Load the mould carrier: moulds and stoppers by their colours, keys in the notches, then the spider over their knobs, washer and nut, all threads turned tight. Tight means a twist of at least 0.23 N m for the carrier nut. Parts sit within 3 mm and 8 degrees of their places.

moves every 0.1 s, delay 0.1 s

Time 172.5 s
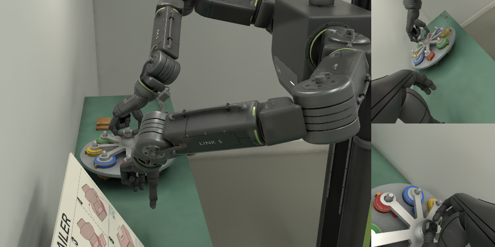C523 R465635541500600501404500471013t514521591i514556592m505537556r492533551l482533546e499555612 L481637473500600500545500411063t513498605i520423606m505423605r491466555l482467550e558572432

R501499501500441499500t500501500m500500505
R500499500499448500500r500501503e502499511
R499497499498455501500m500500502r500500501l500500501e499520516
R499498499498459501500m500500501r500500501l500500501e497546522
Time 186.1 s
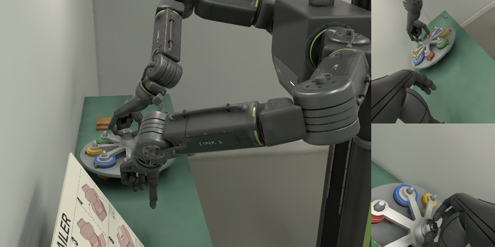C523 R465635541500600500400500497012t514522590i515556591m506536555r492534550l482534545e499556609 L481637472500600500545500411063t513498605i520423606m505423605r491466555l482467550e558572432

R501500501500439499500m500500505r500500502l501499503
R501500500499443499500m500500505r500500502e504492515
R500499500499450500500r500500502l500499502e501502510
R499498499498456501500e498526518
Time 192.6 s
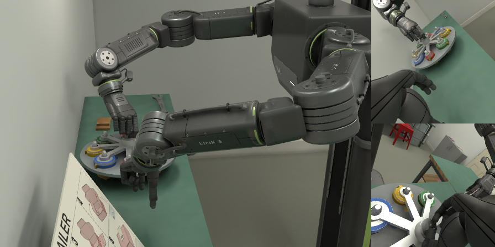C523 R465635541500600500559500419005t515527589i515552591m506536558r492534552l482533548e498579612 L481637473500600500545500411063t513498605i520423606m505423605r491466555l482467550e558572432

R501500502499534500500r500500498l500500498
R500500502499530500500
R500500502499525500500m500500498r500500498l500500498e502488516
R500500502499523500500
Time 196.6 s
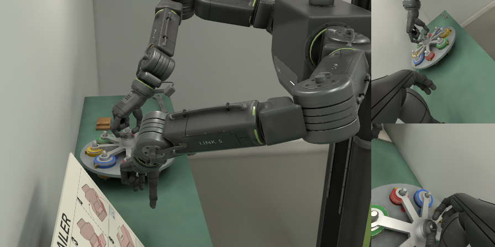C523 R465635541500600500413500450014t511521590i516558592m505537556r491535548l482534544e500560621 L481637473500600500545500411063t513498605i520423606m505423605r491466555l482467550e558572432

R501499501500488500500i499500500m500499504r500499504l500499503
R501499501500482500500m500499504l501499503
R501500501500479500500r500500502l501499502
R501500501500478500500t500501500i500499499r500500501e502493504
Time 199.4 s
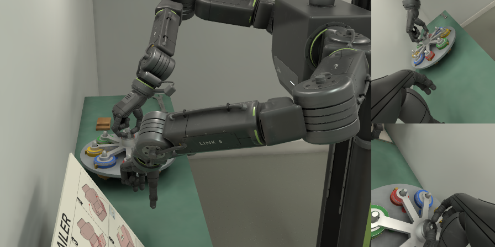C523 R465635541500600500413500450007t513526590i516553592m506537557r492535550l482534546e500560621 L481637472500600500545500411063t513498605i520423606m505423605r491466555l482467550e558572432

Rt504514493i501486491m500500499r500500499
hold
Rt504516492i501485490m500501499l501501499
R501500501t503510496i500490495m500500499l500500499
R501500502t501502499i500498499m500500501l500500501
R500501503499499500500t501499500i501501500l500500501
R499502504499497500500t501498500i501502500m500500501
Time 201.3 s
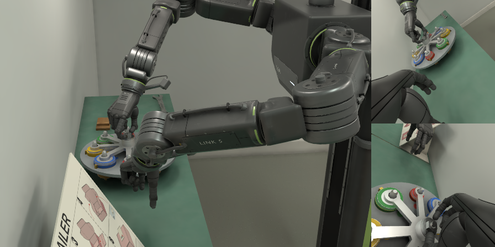C523 R465635542501600500451500413013t513522590i515558592m506536560r492534553l482533547e501559625 L481637473500600500545500411063t513498605i520423606m505423605r491466555l482467550e558572432

Rt501501500i500499499m500500502l500500502
R502498501t501503499i501496499m500501500l500500501
Rt501508497i501491497m500500498r500500498l500500498
Rt500501501i500498501m499500500r500500501l501500500
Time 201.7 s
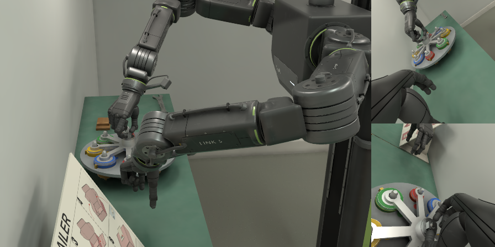C523 R465635542500600500451500413009t514524590i515555591m506536562r492534555l482533550e501558625 L481637473500600500545500411063t513498605i520423606m505423605r491466555l482467550e558572432

Rt500500501i500502501r500500501
Rt500504499i501494498m500500501r499500500l500500501
Rt502512494i503486493m500500498r500500498l500500498
Rt502517490i504482489
R502500501500506500500t502517490m500500497r500500497
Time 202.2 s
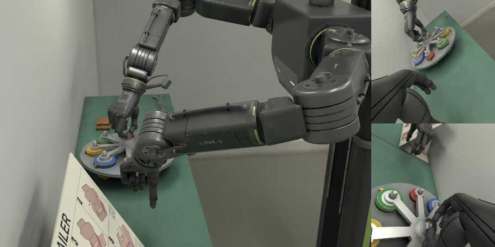C523 R465635542500600500451500413005t515527590i516553591m505536561r492534554l482533549e501558625 L481637473500600500545500411063t513498605i520423606m505423605r491466555l482467550e558572432

R503500501500513500500t502519489i502481488m500500497l501500498
R502500502500518500500r500500498e500496496
R501500502500520500500m500500497r500500498l500500498
R501500502500520500500r500500498l500500498
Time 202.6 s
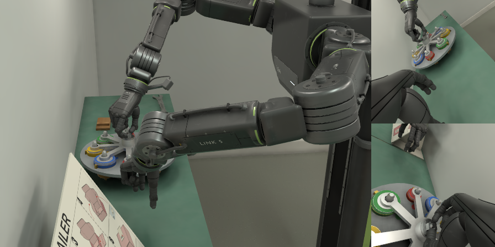C523 R465635541500600500443500418004t513528590i515553591m505536558r492534552l483533547e501557624 L481637472500600500545500411063t513498605i520423606m505423605r491466555l482467550e558572432

R501501502500520500500
R501501502500515500500m500500498r500501498l500500498
hold
hold
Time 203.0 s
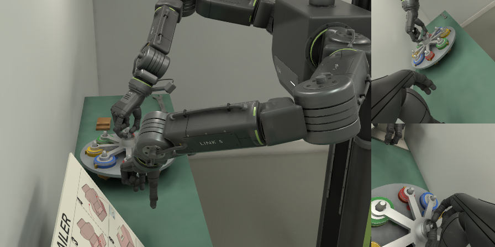C523 R465635541500600500424500435004t510528590i516553592m505536555r492534549l482533545e500558623 L481637472500600500545500411063t513498605i520423606m505423605r491466555l482467550e558572432

Rt509519488m500501499r500501499l500501499
hold
hold
R500501503500504500500
R500501503500508500500m500501499r499501499l500501500
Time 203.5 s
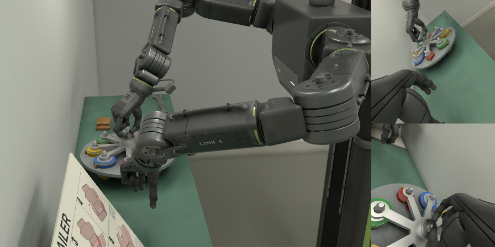C523 R465635541500600500423500437005t510528590i516553592m505537553r492535548l482534543e500558623 L481637472500600500545500411063t513498605i520423606m505423605r491466555l482467550e558572432

R500501503499511500500
R500501503499511500500
R500500503500509500500
hold
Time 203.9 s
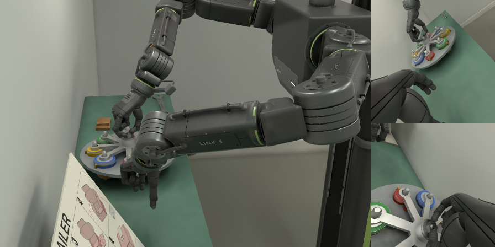C523 R465635541500600500416500446006t509528590i517553592m505538553r491536547l482535543e500559622 L481637472500600500545500411063t513498605i520423606m505423605r491466555l482467550e558572432

Rt511520487
hold
hold
R501499501500500500500
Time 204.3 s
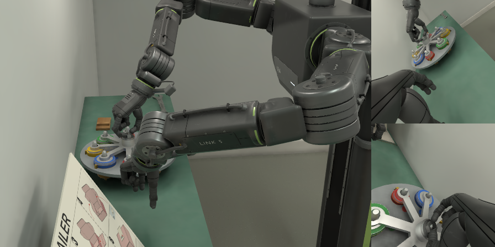C523 R465635541500600500415500448006t510527590i517553592m505538553r491536547l482535543e500559622 L481637472500600500545500411063t513498605i520423606m505423605r491466555l482467550e558572432

hold
hold
hold
R501499501500500500500t512520486i503480487
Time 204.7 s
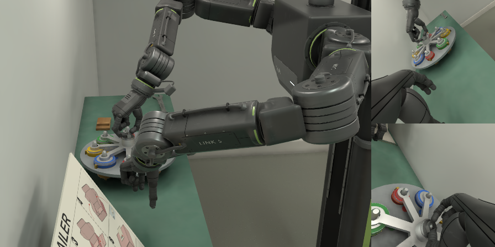C523 R465635541500600500415500447006t510527591i517553592m505538553r491536547l482535543e500559622 L481637473500600500545500411063t513498605i520423606m505423605r491466555l482467550e558572432

hold
hold
Ri504481488
Rt508518490i503484491
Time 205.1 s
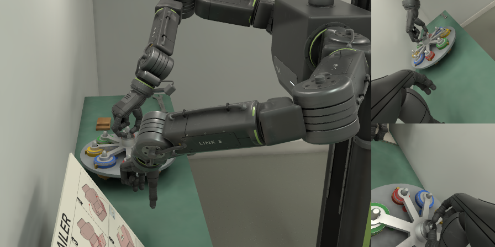C523 R465635541500600500416500446006t511527591i515553592m505538553r491536547l482535543e500559622 L481637473500600500545500411063t513498605i520423606m505423605r491466555l482467550e558572432

R501500502t504507497i501493497
R502501501499502500500t498500500i501500500
R502501501500500500500t498498500i500501500
R502500501500497500500t499500500
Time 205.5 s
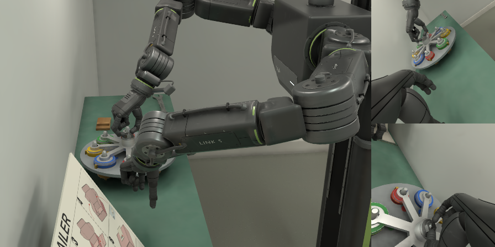C523 R465635542500600500415500447006t512527591i515553592m505538553r491536547l482535543e500559622 L481637473500600500545500411063t513498605i520423606m505423605r491466555l482467550e558572432

R501495502500496500500t500499500i500501500
R501487502t500496500i500503500
R501474502t500490501i499509500m500499504r500500501l500500501
R502463504t501487500i498513499m500500505r500498505l501498503
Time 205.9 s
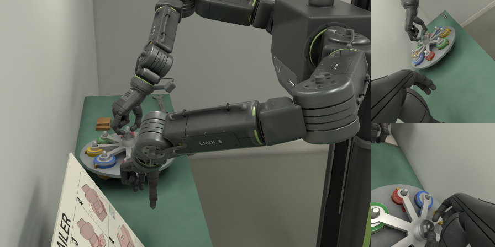C523 R465632542500600500417500444011t511524591i515556592m505538553r491536547l482535543e500558623 L481637473500600500545500411063t513498605i520423606m505423605r491466555l482467550e558572432

R504458512500499500500t500489500m500500505r500499504l501498504e510474516
R507460524500497500500t500493499m500500505l500499502e514474526
R511471539500495500500t501497500m500499504r500500502l500500501e519480540
R515482551500494500500t502499500m500499503l500500501
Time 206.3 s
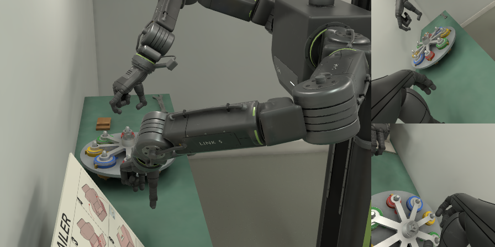C523 R467618547500600500418500442029t511511591i513568591m505538559r491535551l482533546e504550628 L481637472500600500545500411063t513498605i520423606m505423605r491466555l482467550e558572432

R517492559500493500500m500499502r500500502
R518497562500492500500r500500502l500500501
R518500564500492499500l501500501
R518501563500492499500r500500502l501500501
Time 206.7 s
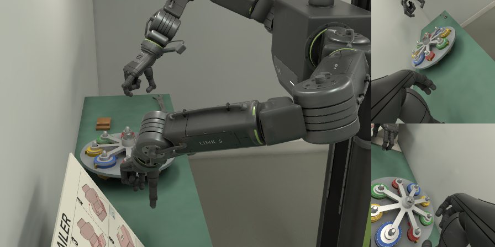C523 R472615567499600500424499435029t513511591i513568591m505536562r491534554l482533548e513548648 L481637473500600500545500411063t513498605i520423606m505423605r491466555l482467550e558572432

R517501560500492499500l500500501
R516501554501493500500l500500502
R512500542501495500500r500499501
R509500529501496499500
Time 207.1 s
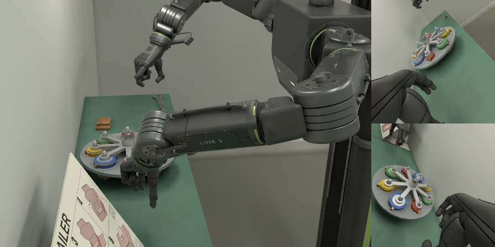C523 R478615588499600499430499429029t513511591i513568591m505536562r491534555l482533550e529555667 L481637473500600500545500411063t513498605i520423606m505423605r491466555l482467550e558572432

R505500516
hold
R501500502500500500500
R501500500
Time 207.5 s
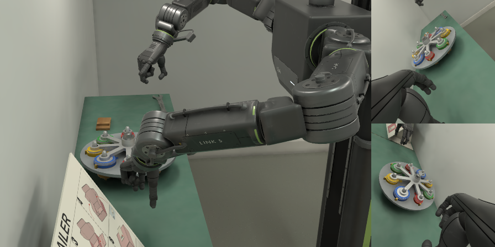C523 R479615593500600500432500427029t513511591i513568591m505536562r491533556l482533550e535558672 L481637473500600500545500411063t513498605i520423606m505423605r491466555l482467550e558572432

hold
hold
hold
hold
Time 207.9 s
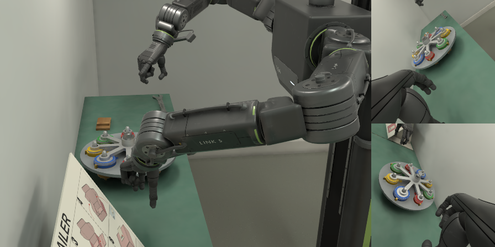C523 R479615593500600500432500427029t513511591i513568591m505536562r491533556l482533550e535558673 L481637473500600500545500411063t513498605i520423606m505423605r491466555l482467550e558572432

hold
hold
hold
hold
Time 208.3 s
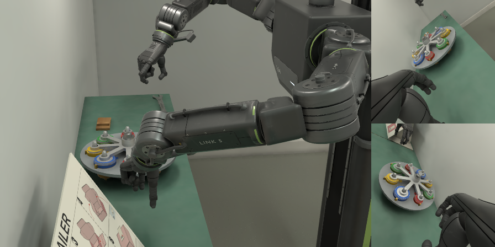C523 R479615593500600500432500427029t513511591i513568591m505536562r491533556l482533550e535558673 L481637473500600500545500411063t513498605i520423606m505423605r491466555l482467550e558572432

done
